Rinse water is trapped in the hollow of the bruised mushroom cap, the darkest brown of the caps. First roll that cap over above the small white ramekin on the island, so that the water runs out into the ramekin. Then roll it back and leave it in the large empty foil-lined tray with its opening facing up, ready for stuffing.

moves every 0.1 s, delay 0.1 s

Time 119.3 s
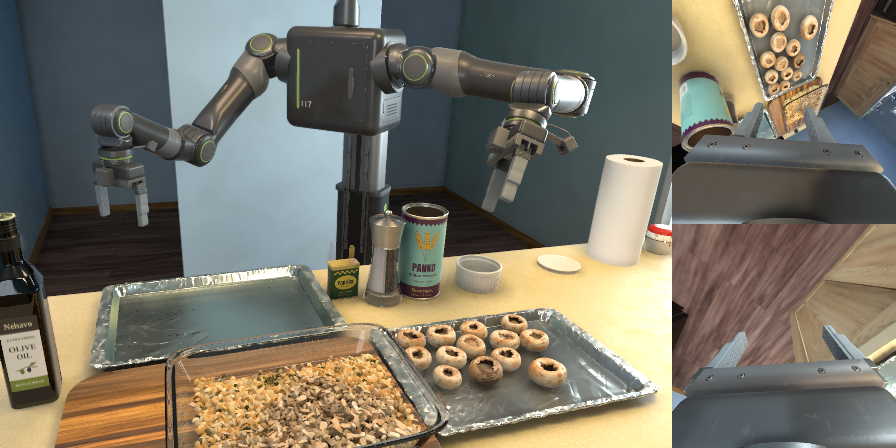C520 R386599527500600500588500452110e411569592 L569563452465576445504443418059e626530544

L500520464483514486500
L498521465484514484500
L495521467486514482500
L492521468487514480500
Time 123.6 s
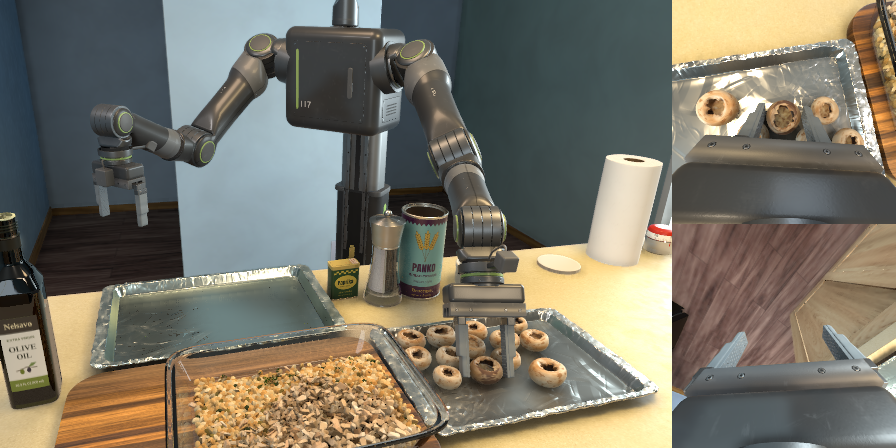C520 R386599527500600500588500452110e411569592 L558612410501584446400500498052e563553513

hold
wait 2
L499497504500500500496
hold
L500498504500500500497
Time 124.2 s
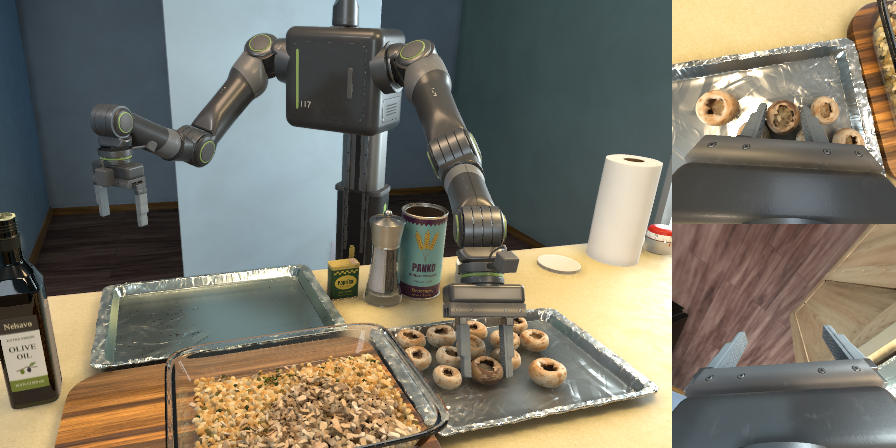C520 R386599527500600500588500452110e411569592 L558612410501584446400500498048e563553513

L500498504
hold
hold
hold
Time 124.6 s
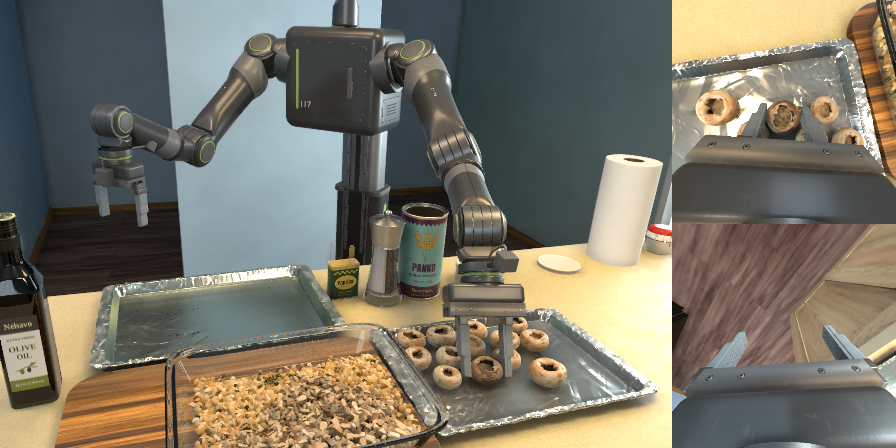C520 R386599527500600500588500452110e411569592 L558612410501584446400500498047e563553513

hold
hold
hold
L500498504
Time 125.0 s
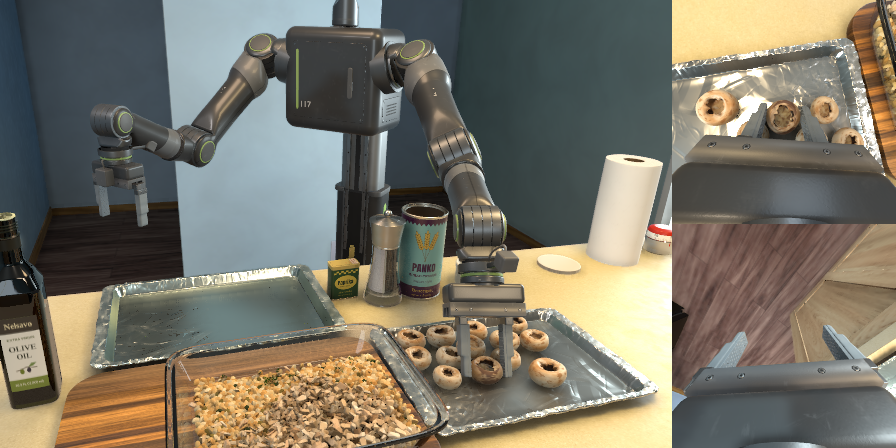C520 R386599527500600500588500452110e411569592 L558612410501584446400500498047e563553513

hold
hold
hold
hold
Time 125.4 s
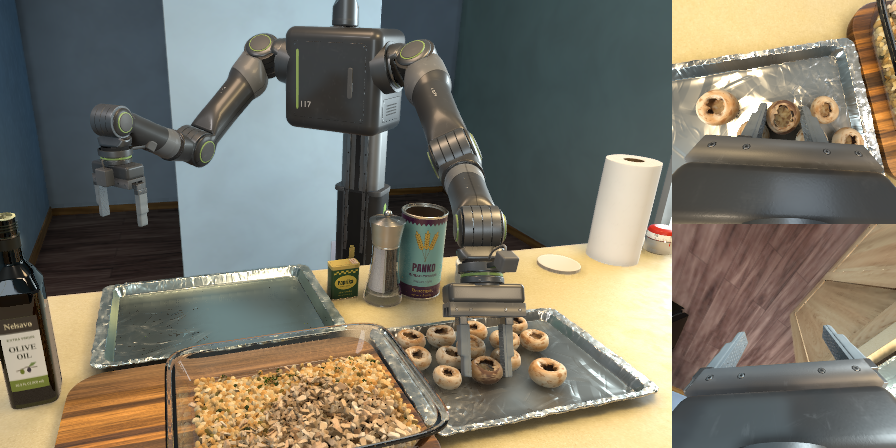C520 R386599527500600500588500452110e411569592 L558612410501584446400500498047e563553513

L500498504
hold
hold
L500492504
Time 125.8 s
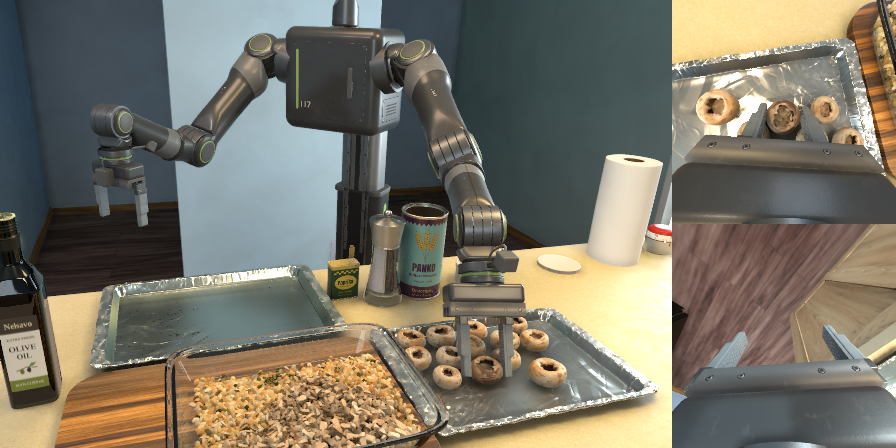C520 R386599527500600500588500452110e411569592 L558612410501584446400500498047e563553513

L502486505
L505480506499501500500
L509476508
L516474512500502500500
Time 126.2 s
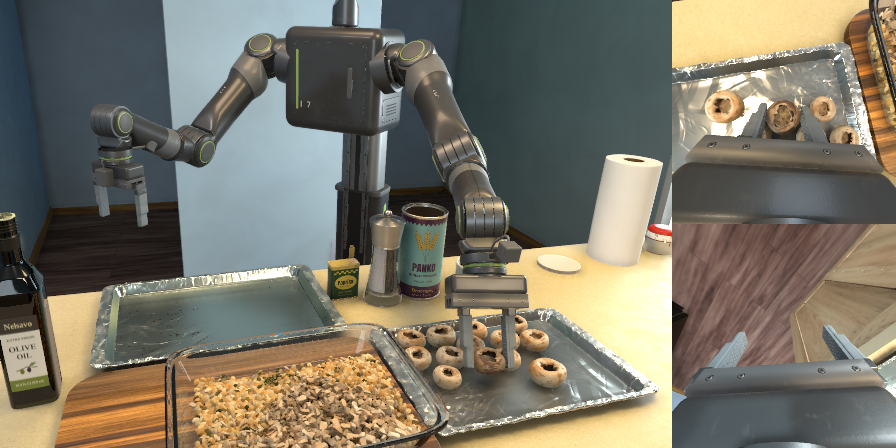C520 R386599527500600500588500452110e411569592 L560606412501584445400500498047e569556516

L521475517500504500500
L525478525500504500500
L527481533500504500500
L527484539500504500500
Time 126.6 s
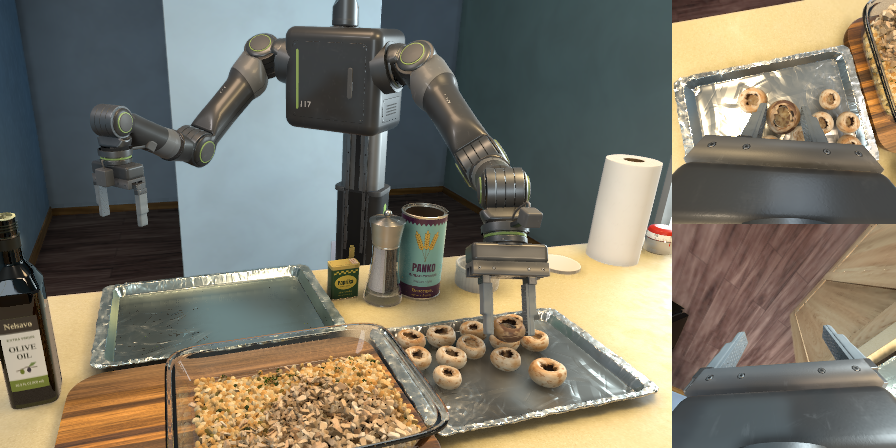C520 R386599527500600500588500452110e411569592 L569596420499584446400500503047e587559524

L525486543500503501500
L520489547500502501500
L516492549500502500500
L512494550
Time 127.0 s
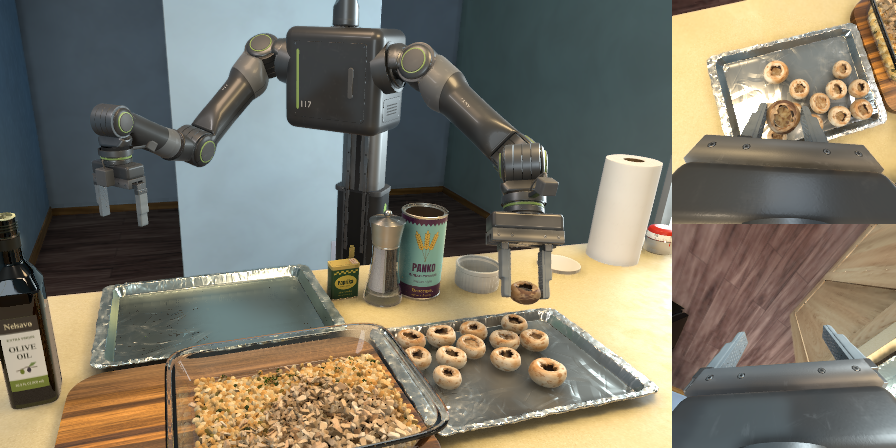C520 R386599527500600500588500452110e411569592 L578591437496584445400500507047e605558535

L509495551
L504497552500499500500
L500499552500498500500
L496501551500498501500
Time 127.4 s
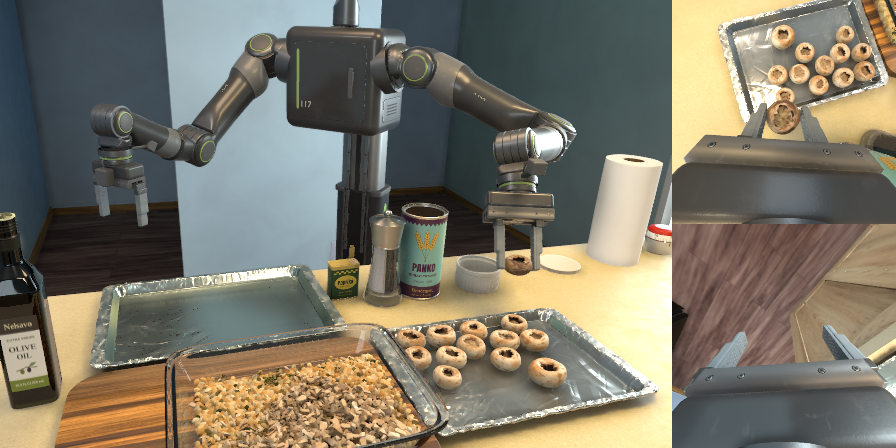C520 R386599527500600500588500452110e411569592 L581590458496584445400501508047e624547550

L493502548500497501500
L490503541501496501500
L489504535501496500500
L490506528500497500500
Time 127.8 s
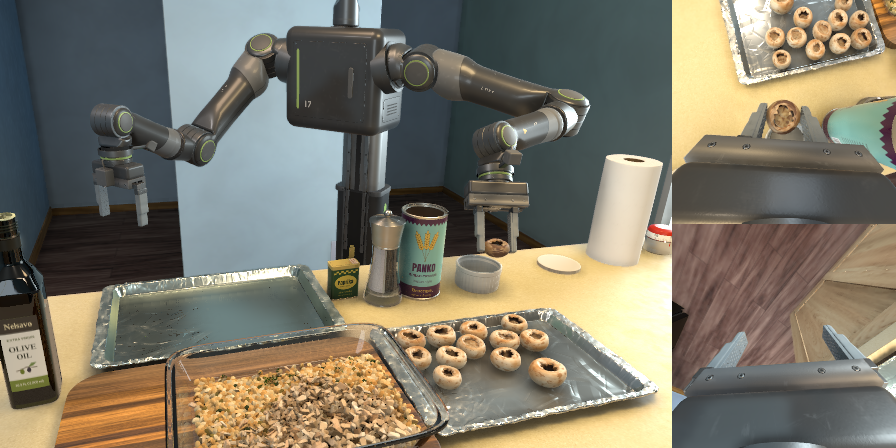C520 R386599527500600500588500452110e411569592 L578591479498584445400500504047e633536558

L491507522500498500500
L493507515500498500500
L495506509
L497504505
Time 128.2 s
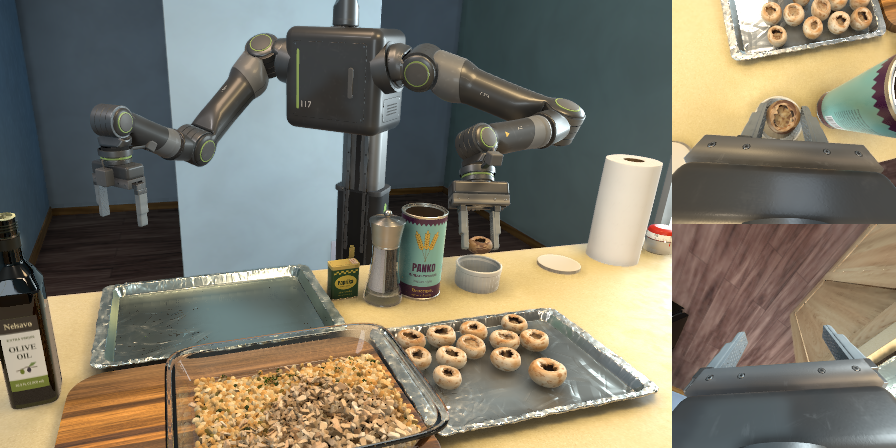C520 R386599527500600500588500452110e411569592 L574594488500584445400500500047e632544562

hold
hold
hold
hold
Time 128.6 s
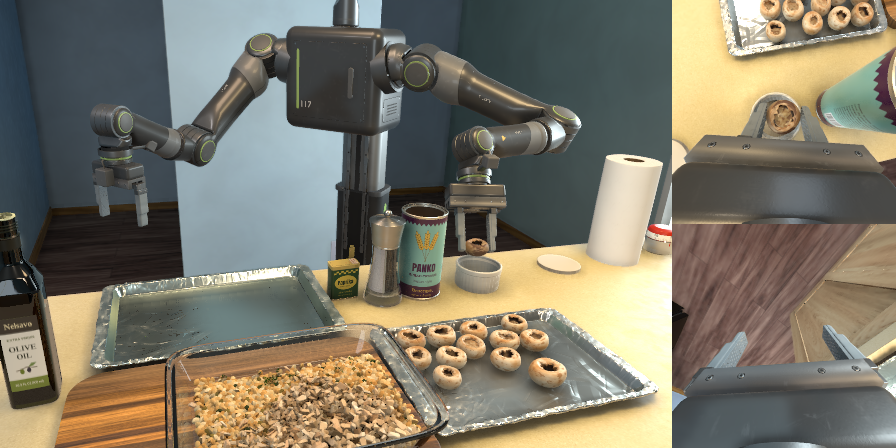C520 R386599527500600500588500452110e411569592 L573596489500584445400500500047e631547563

hold
L501499500
L501500499
hold
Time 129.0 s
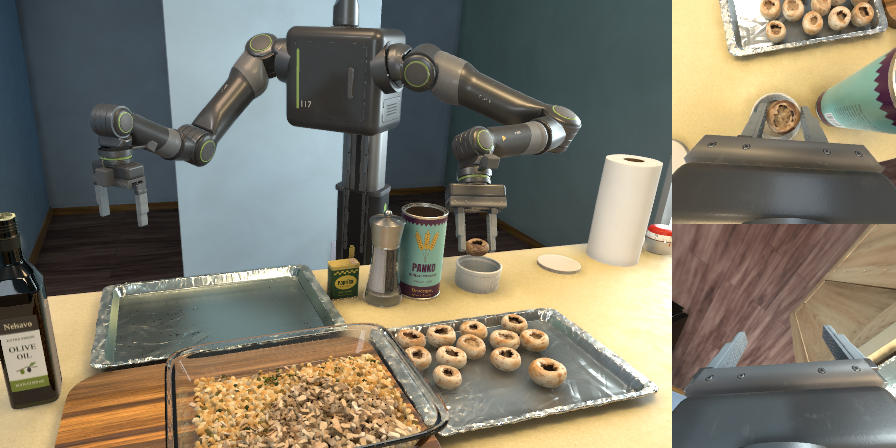C520 R386599527500600500588500452110e411569592 L573596488500584445400500499047e631547563

hold
hold
hold
hold
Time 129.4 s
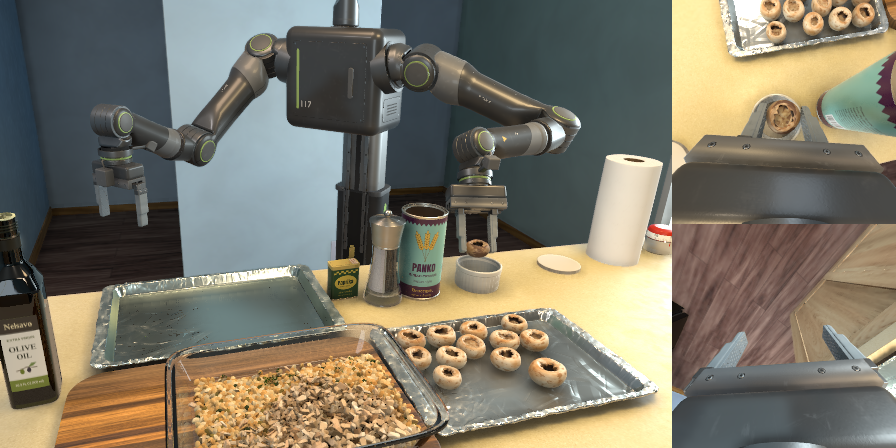C520 R386599527500600500588500452110e411569592 L573596488500584445400500500047e631547563

hold
hold
hold
hold
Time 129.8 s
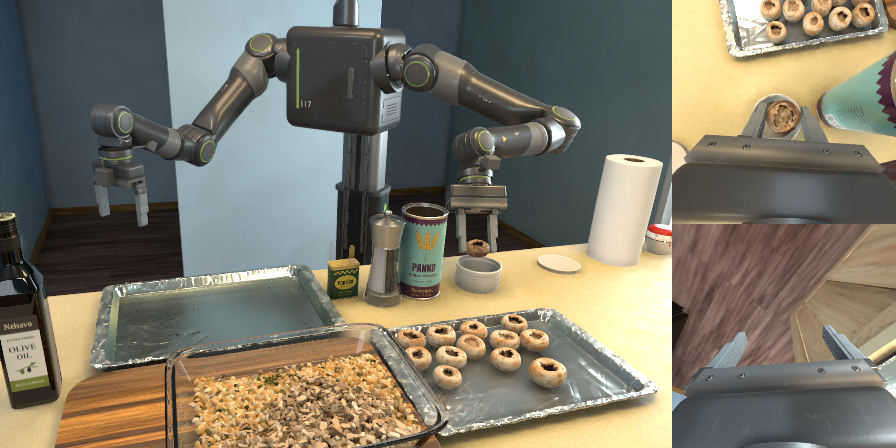C520 R386599527500600500588500452110e411569592 L573596488500584445400500500047e631547563

hold
hold
hold
hold
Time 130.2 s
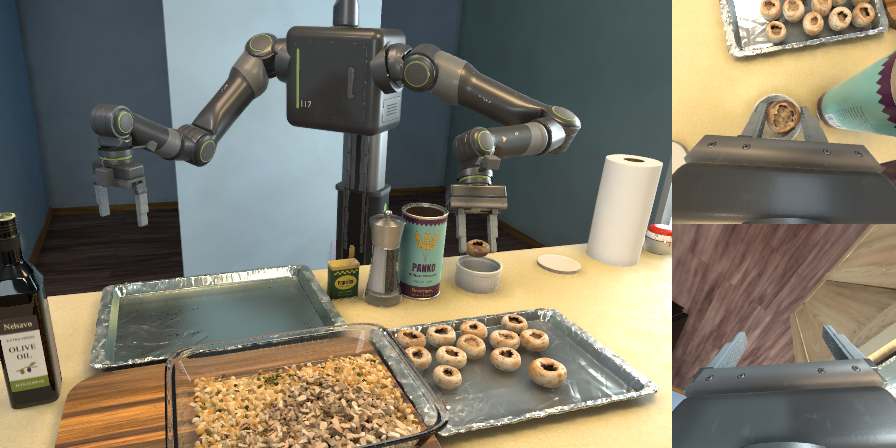C520 R386599527500600500588500452110e411569592 L573596488500584445400500500047e631547563

hold
hold
hold
hold
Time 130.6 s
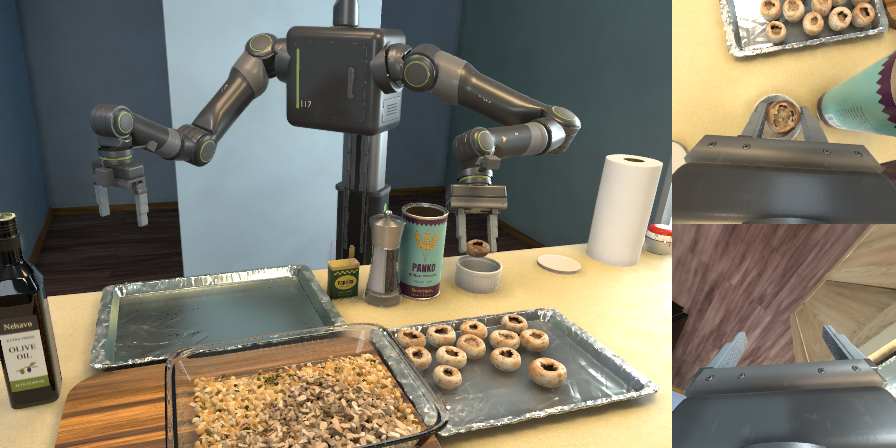C520 R386599527500600500588500452110e411569592 L573596488500584445400500500047e631547563

hold
L500499501500494503500
L500499501500488507500
L500500502500482512500
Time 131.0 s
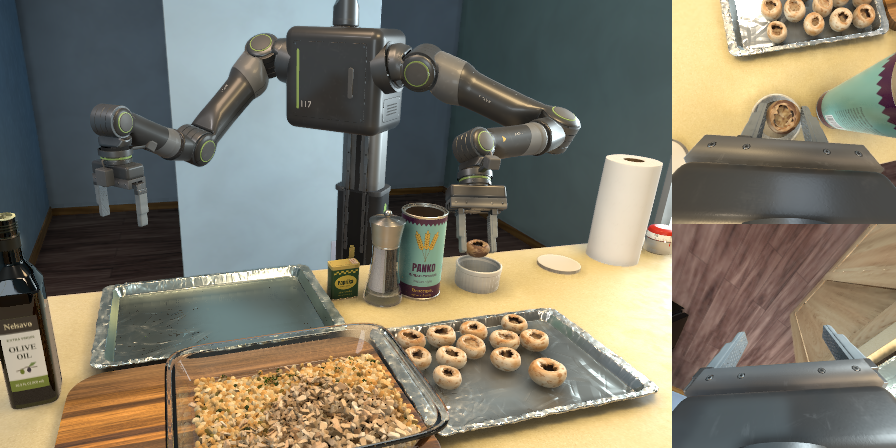C520 R386599527500600500588500452110e411569592 L573596488501584445400498496047e631548563

L500501502500477516500
L500502501500472519500
L500502501500468521500
L500502501500466522500
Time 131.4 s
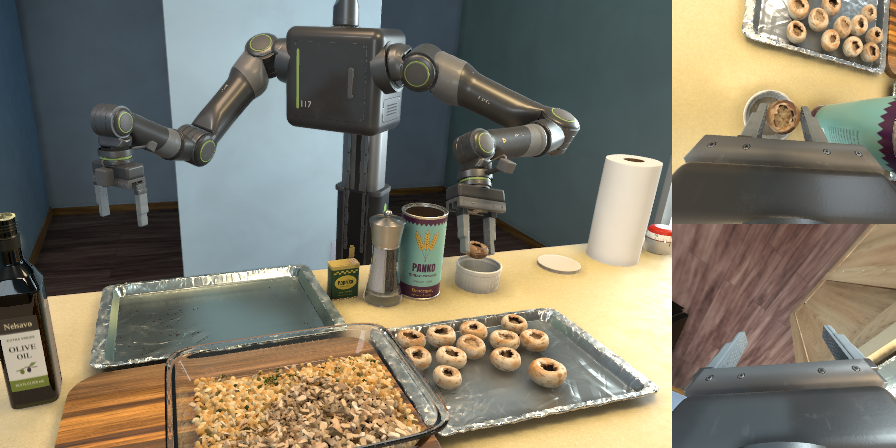C520 R386599527500600500588500452110e411569592 L573597488500584445414473458047e631549563

L500502501501465522500
L500502502501465522500
L499502502500465523500
L500501502500465523500
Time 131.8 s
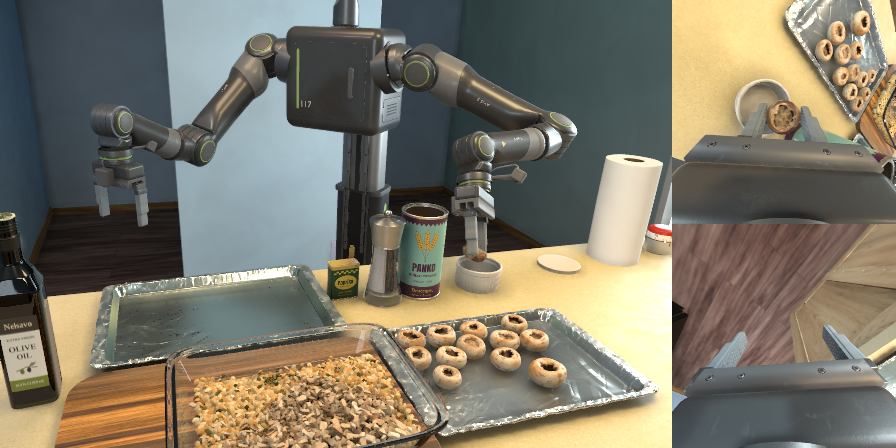C520 R386599527500600500588500452110e411569592 L573599488501584446452453426047e630551564

L501499501500465522500
L502499501500465522500
L502499501500465523500
L502499501499465523500
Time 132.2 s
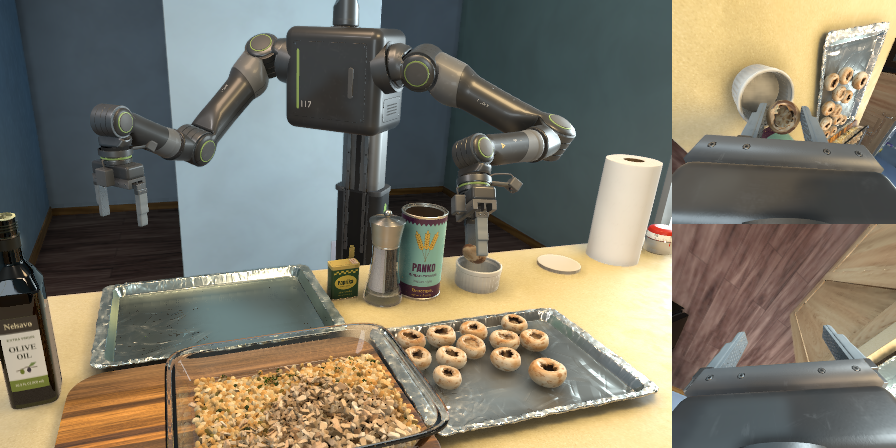C520 R386599527500600500588500452110e411569592 L573599488501584445514446417047e630552564

L502499501498466523500
L501499501496468523500
L502499500494469522500
L502499501492472522500
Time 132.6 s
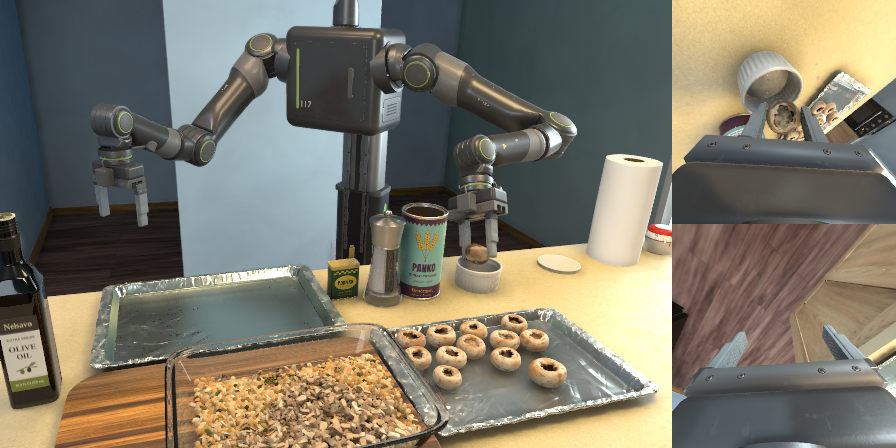C520 R386599527500600500588500452110e411569592 L574599487500582442568458441047e631551566

L502499501490475521500
L501499501488479519500
L500498501487483517500
L501498501485486516500
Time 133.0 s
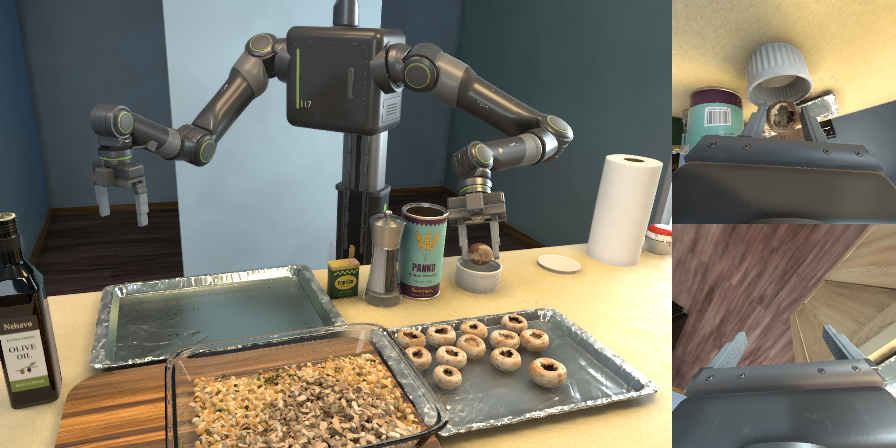C520 R386599527500600500588500452110e411569592 L575600487500572431595478477047e631555572

L501498500483488515500
L500495501482492512500
L500490502481495508500
L500484502480497505500
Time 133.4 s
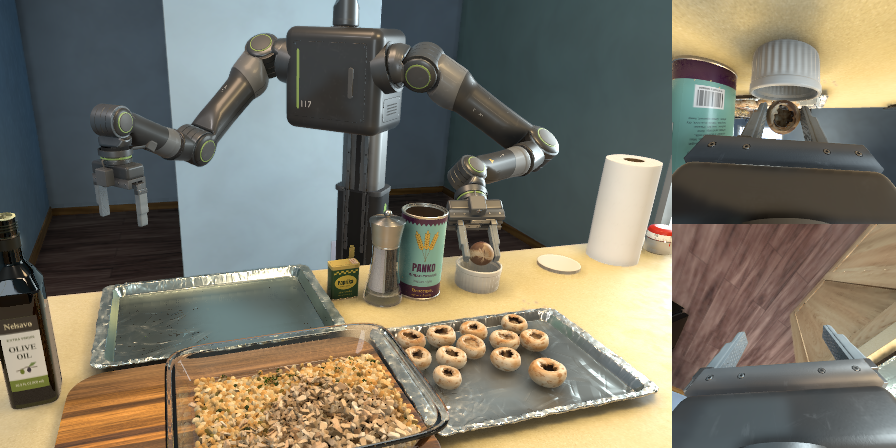C520 R386599527500600500588500452110e411569592 L575599487500553415600496498047e629564583

L500479502479499502500
L500476503479500500500
L500476503480500500500
L500478502481500500500
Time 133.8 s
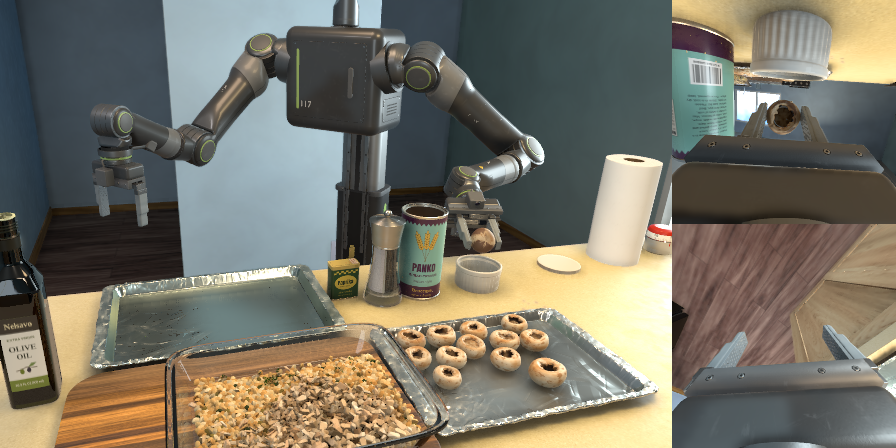C520 R386599527500600500588500452110e411569591 L575591487501525403600500501047e625571594

L500481502483500500500
L500487502487500500500
L500492502490500500500
hold
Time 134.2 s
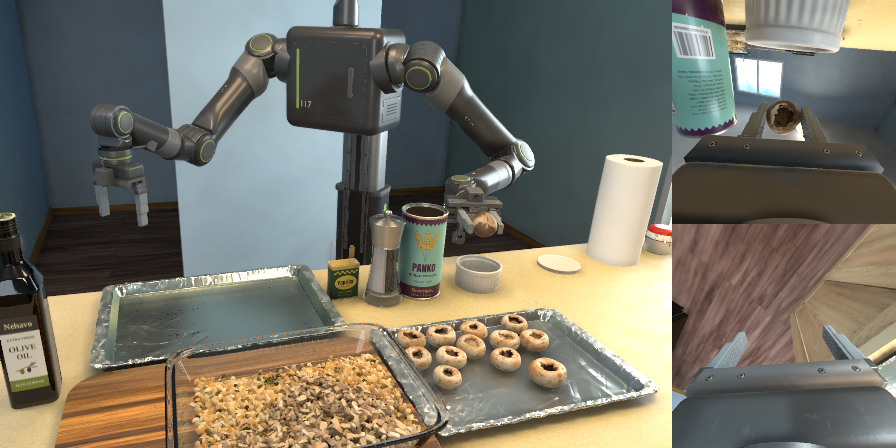C520 R386599527500600500588500452110e411569591 L575583488501500400600500501047e621576600

hold
hold
hold
hold
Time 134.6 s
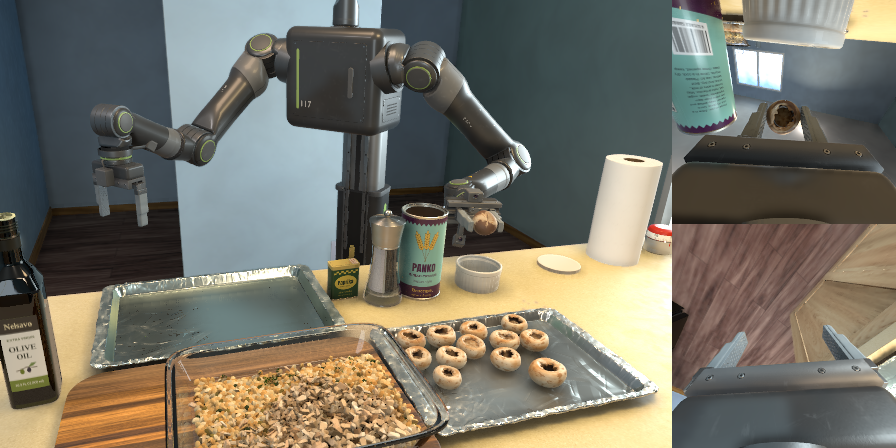C520 R386599527500600500588500452110e411569591 L575583488501497400600500501047e620576600

hold
hold
hold
hold
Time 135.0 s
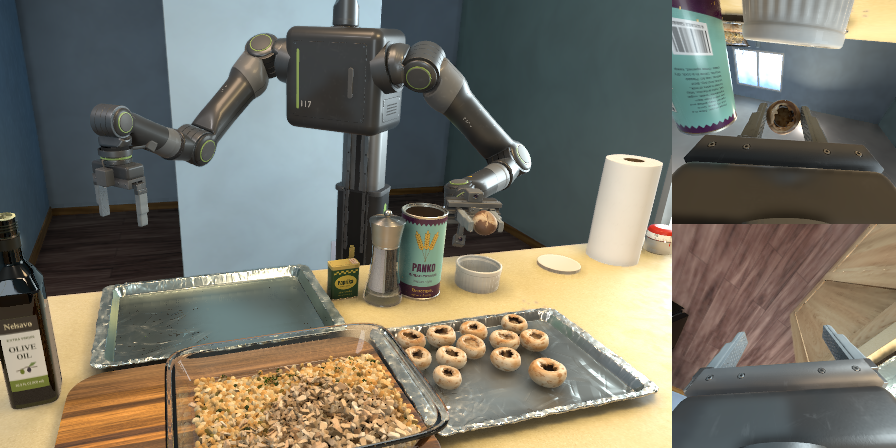C520 R386599527500600500588500452110e411569591 L575583488501497400600500501047e620576600

hold
hold
hold
hold
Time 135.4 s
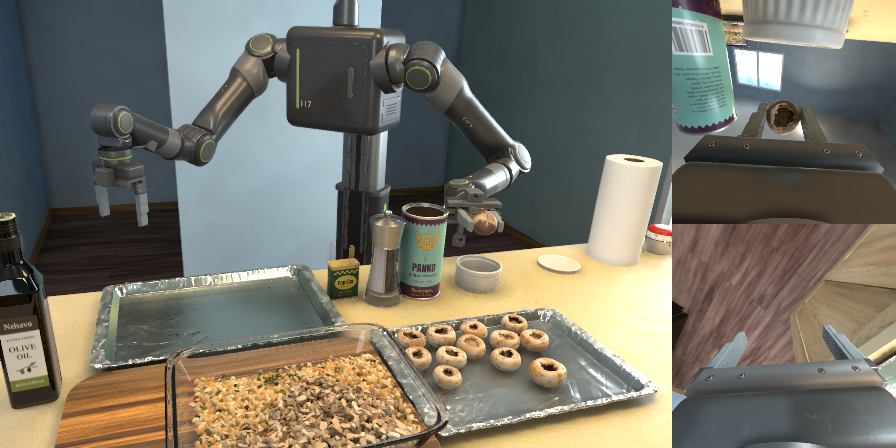C520 R386599527500600500588500452110e411569591 L575583488501497400600500501047e620576600

hold
hold
hold
hold
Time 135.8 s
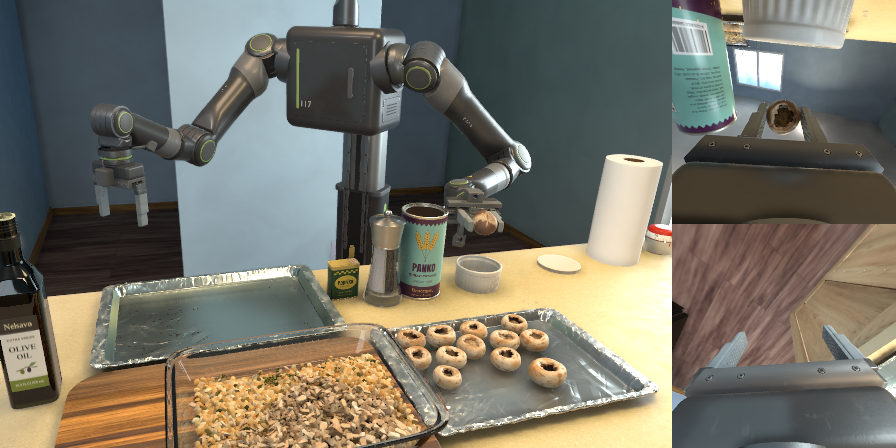C520 R386599527500600500588500452110e411569591 L575583488501497400600500501047e620576600

hold
hold
hold
hold
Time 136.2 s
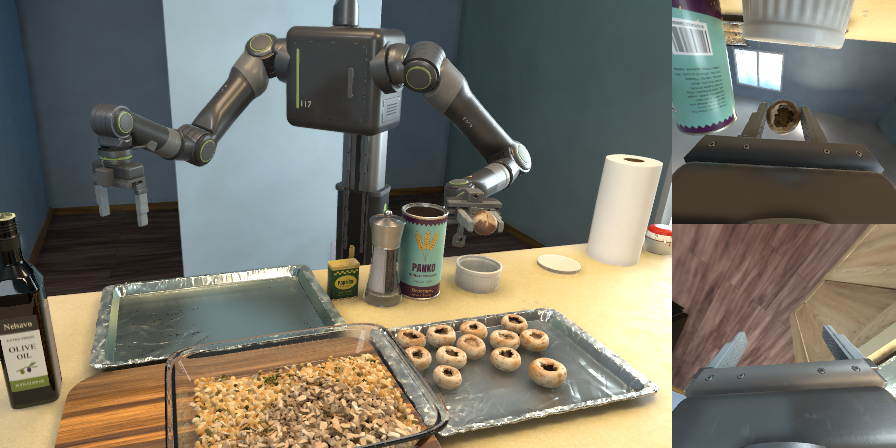C520 R386599527500600500588500452110e411569591 L575583488501497400600500501047e620576600

hold
hold
hold
hold
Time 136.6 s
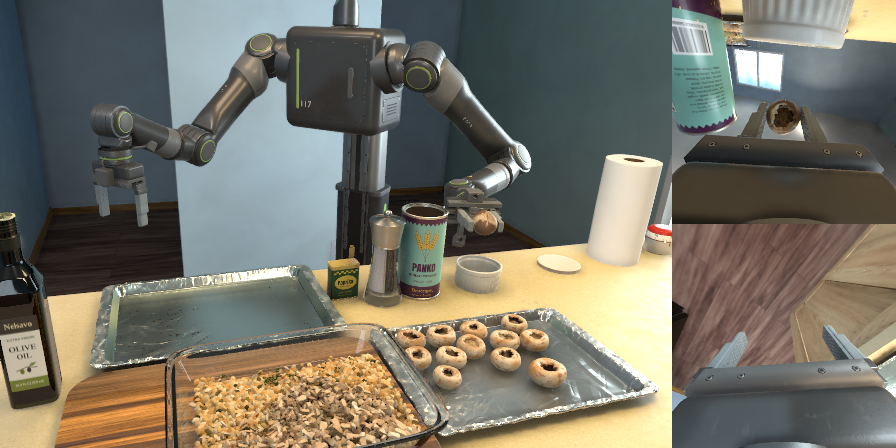C520 R386599527500600500588500452110e411569591 L575583488501497400600500501047e620576600

hold
hold
hold
hold
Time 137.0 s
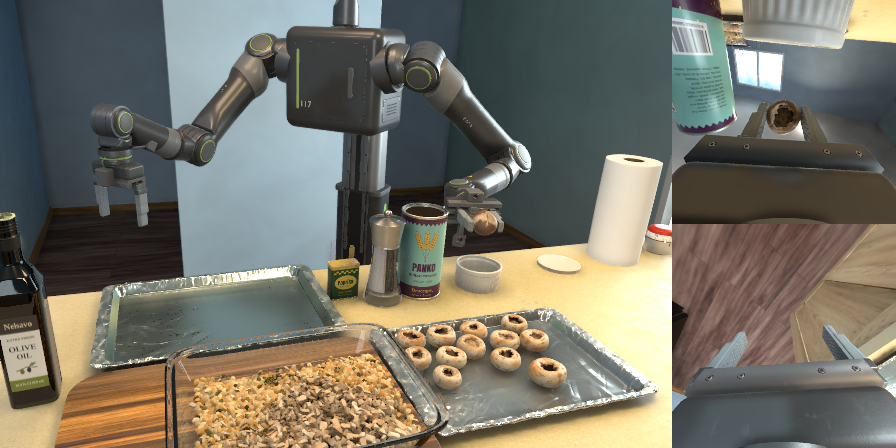C520 R386599527500600500588500452110e411569591 L575583488501497400600500501047e620576600

hold
hold
L500498502499500494500
L500498502499500488500
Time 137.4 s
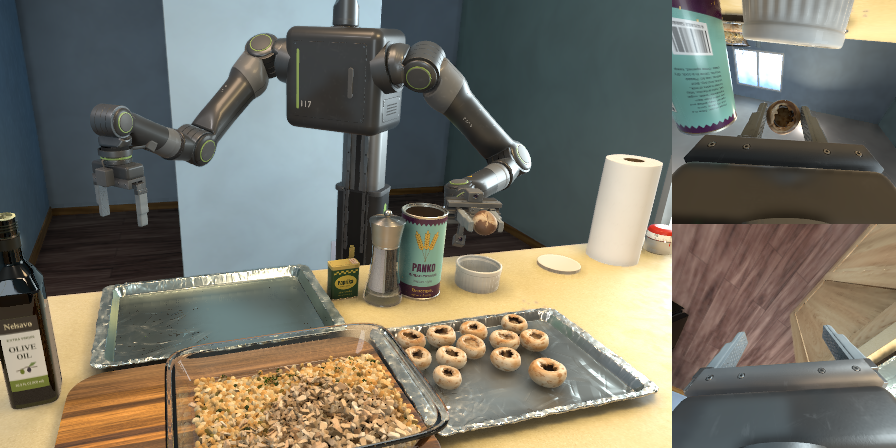C520 R386599527500600500588500452110e411569591 L575583488501497400600499501047e620576600

L500499501500499481500
L501499501500499475500
L501499501500499469500
L501499502501499463500
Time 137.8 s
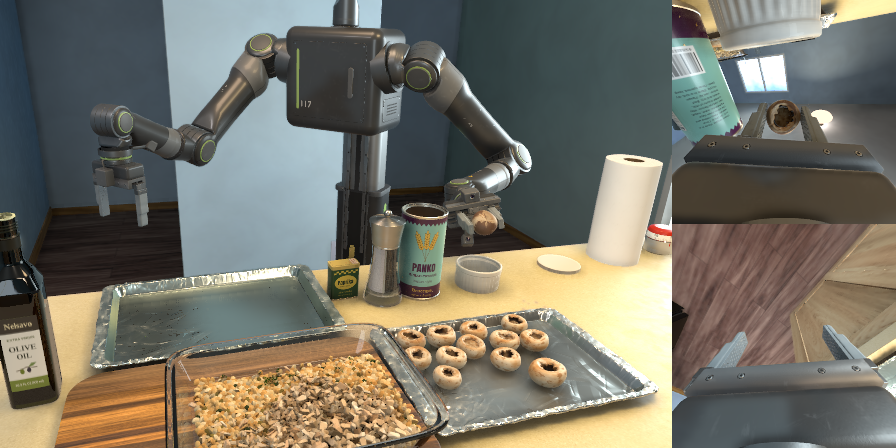C520 R386599527500600500588500452110e411569591 L576582488501497400596473501047e621575600

L500498502501499459500
L501498501502499458500
L501498501503500458500
L500498502503501458500
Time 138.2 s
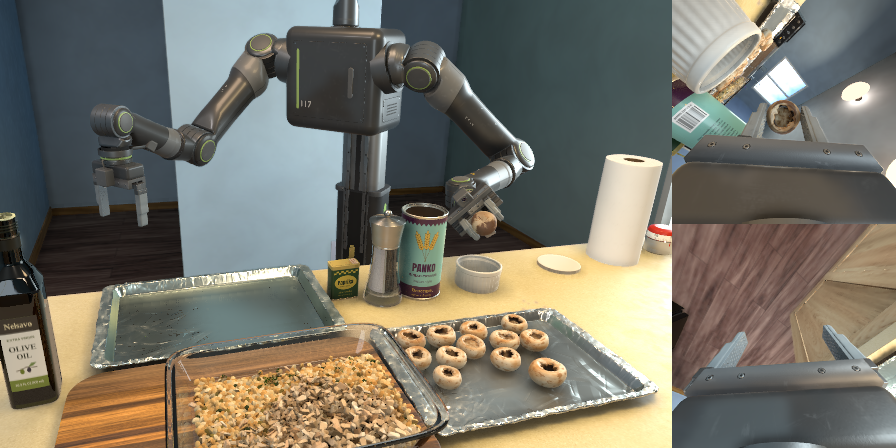C520 R386599527500600500588500452110e411569591 L576582488501501400558419500047e623573598

L500498502504502458500
L500498501505502458500
L499495500505503458500
L499492499506504459500
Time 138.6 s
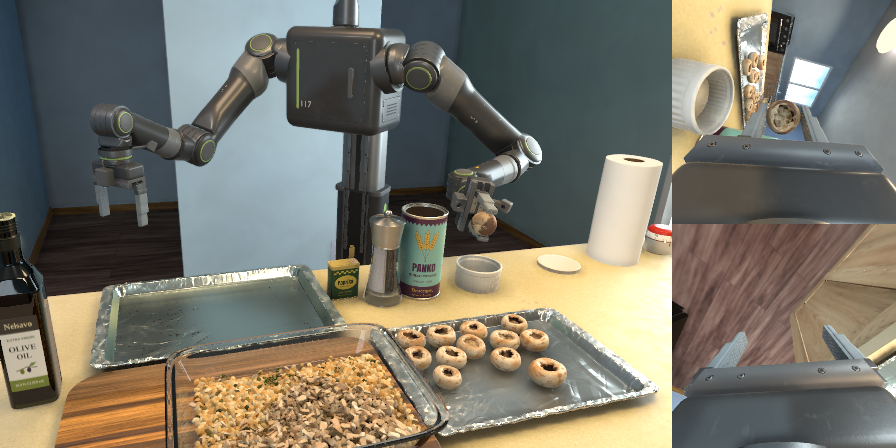C520 R386599527500600500588500452110e411569591 L576582488501508400507401492047e626570596

L499488497507505460500
L498485494508506460500
L495481490509506462500
L492478487510506465500
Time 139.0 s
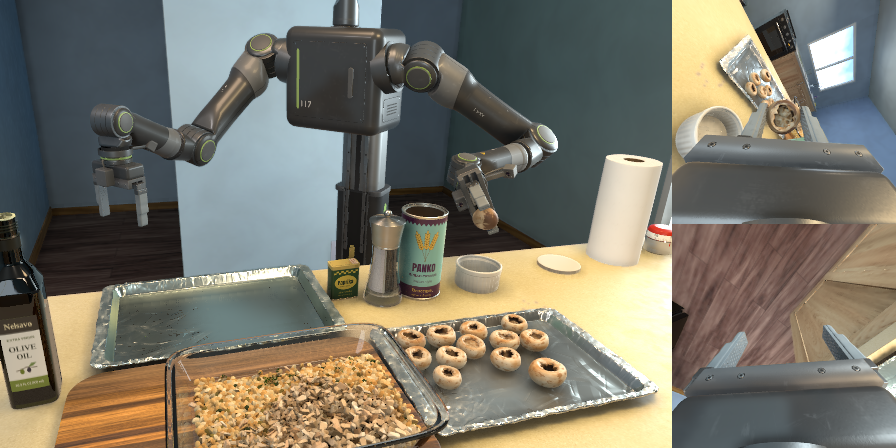C520 R386599527500600500588500452110e411569591 L576577485502521402442421482047e633557582

L489477483511507468500
L485476480511508470500
L480475478512508473500
L475475477512507476500
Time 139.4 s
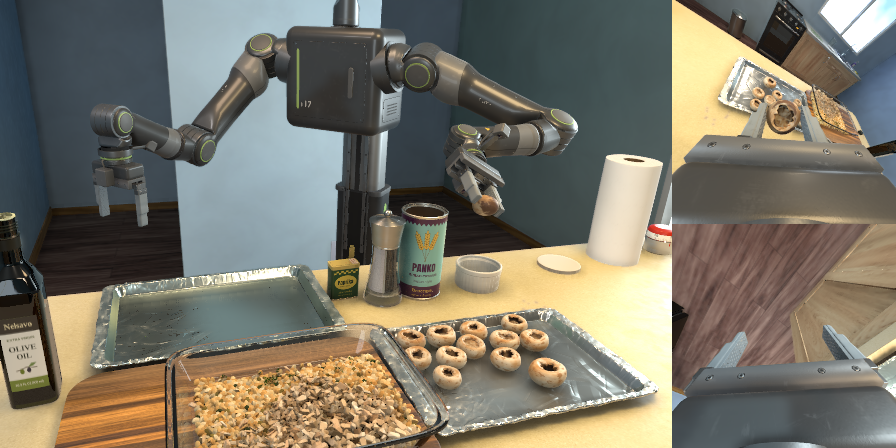C520 R386599527500600500588500452110e411569591 L571568478505535406413455479047e632549566

L470477476512508479500
L464481476512508483500
L458484477512507487500
L452487479512506490500
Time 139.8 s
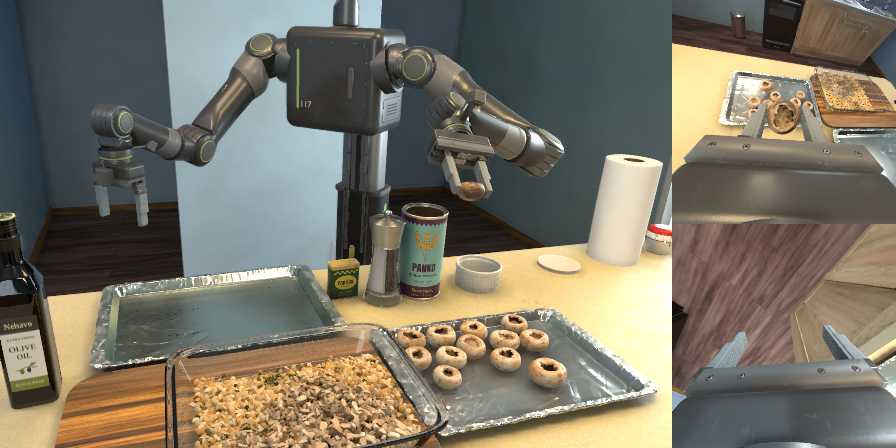C520 R386599527500600500588500452110e411569592 L559559466508551414402488484047e614560545

L447492480511505494500
L444497483510503497500
L444503487509502499500
L444508490508502500500
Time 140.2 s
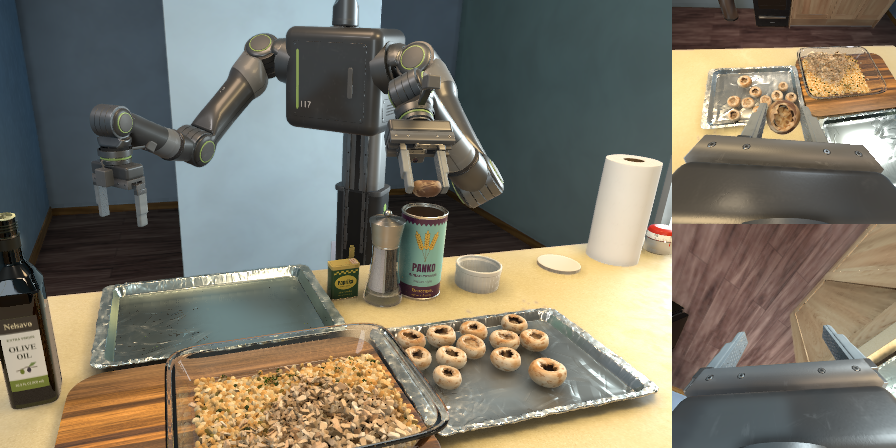C520 R385599527500600500588500452110e411569592 L533556455507566425400500490047e567572526

L444515492508502501500
L445520495508502501500
L446525498507502500500
L449529500506502500500
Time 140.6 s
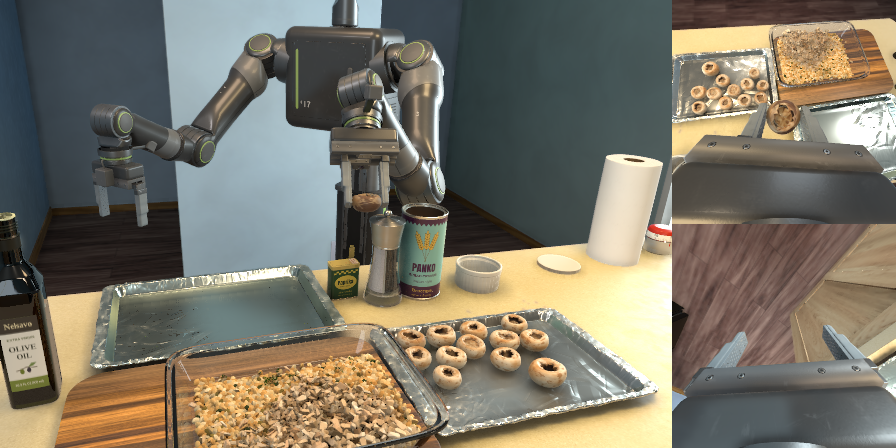C520 R385599527500600500588500452110e411569592 L509564451504575434400500493047e540573527

L452534502506502501500
L455539504506502501500
L460543506505502501500
L467547508504503501500
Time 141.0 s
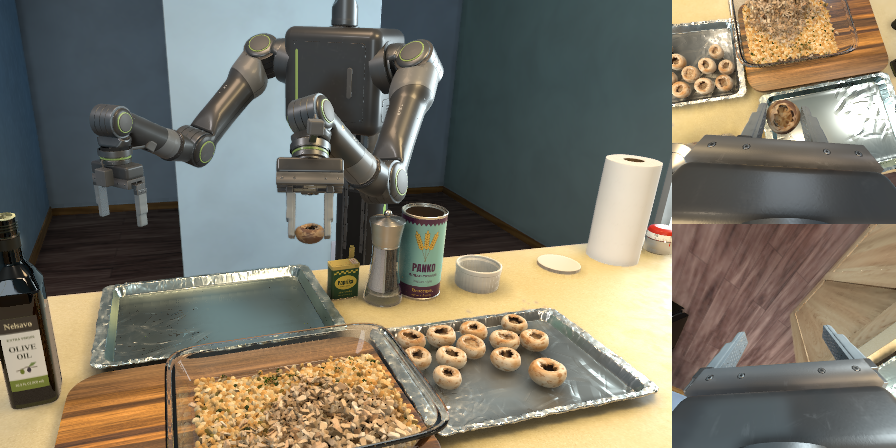C520 R385599527500600500588500452110e411569592 L487580451502581442400500497047e525573533

L475550509503502500500
L483548508502501500500
L492539506
L498530505
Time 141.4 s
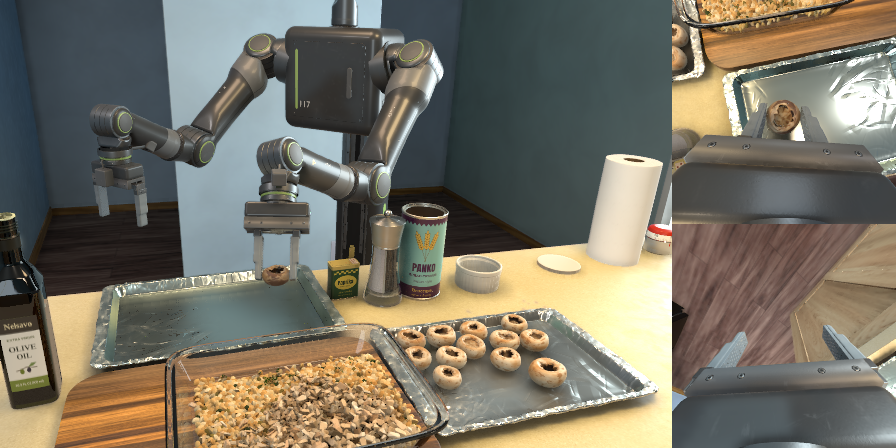C520 R385599527500600500588500452110e411569592 L477599454501584446400501499047e521576538

L501522503
L501515501
L501510501
L501506501
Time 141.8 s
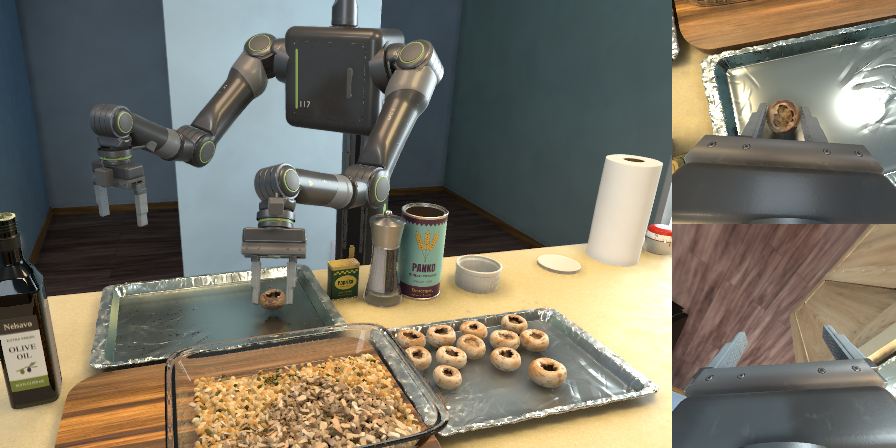C520 R385599527500600500588500452110e411569592 L476610454501584445400500499047e521579541

L501502501
hold
hold
hold
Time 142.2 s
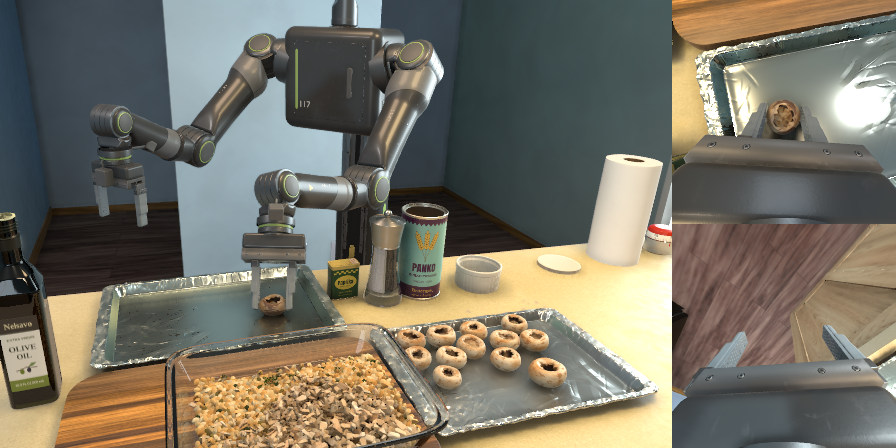C520 R385599527500600500588500452110e411569592 L476612454501584445400500499047e521579542

hold
L502499500
hold
hold
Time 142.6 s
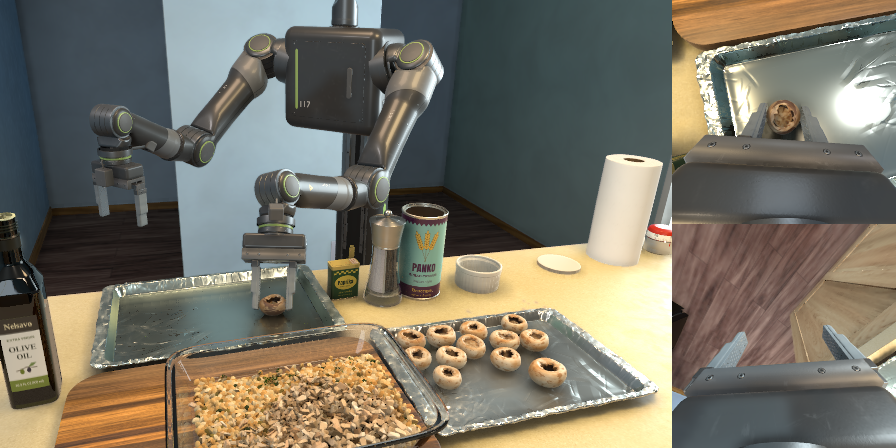C520 R385599527500600500588500452110e411569592 L476612454501584446400500499047e521579541

hold
L501499501500500500520
hold
hold
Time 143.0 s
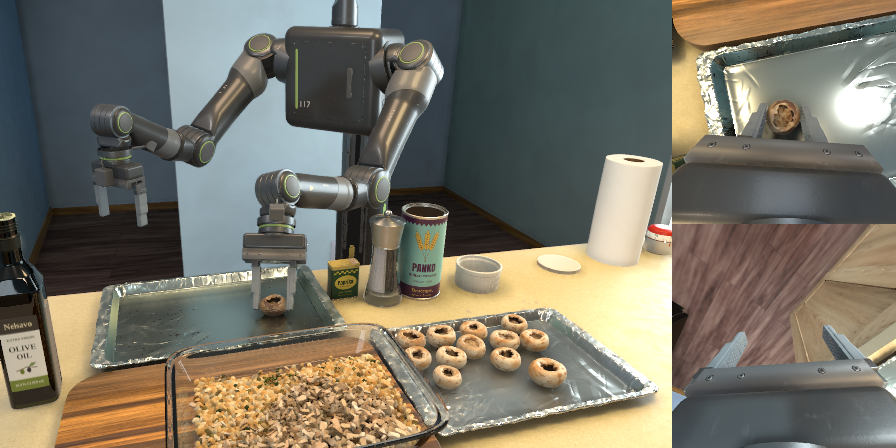C520 R385599527500600500588500452110e411569592 L476612454501584446400500499047e521579541

hold
hold
hold
hold
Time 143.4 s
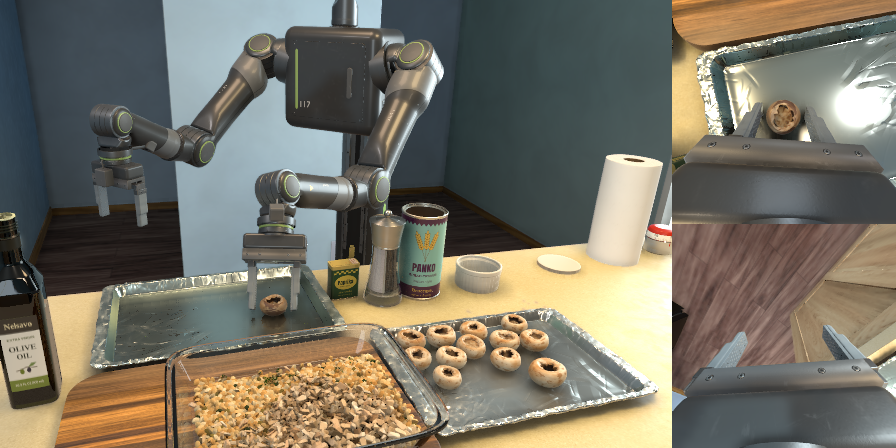C520 R385599527500600500588500452110e411569592 L477612454501584446400500499067e521579541

hold
hold
L501494502
L501488504
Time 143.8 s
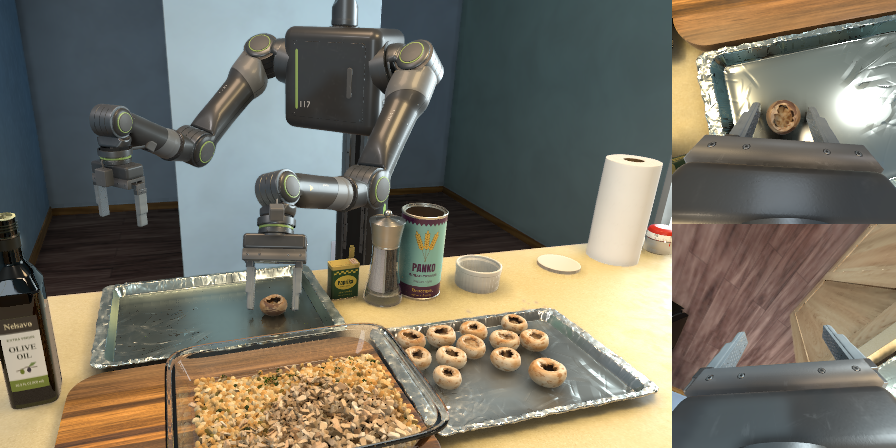C520 R385599527500600500588500452110e411569592 L477612454501584446400500499067e521579541

L501480506
L501473509
L501468511
L501467512
